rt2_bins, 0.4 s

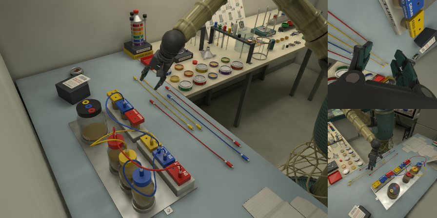R 868 -296 163, 34 -33 -88, 80 -39 46, 60. Camera 929 621 737, -10 -77 -63, -99 12 1

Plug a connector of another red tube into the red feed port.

0 124 119 116 144 174 205 118
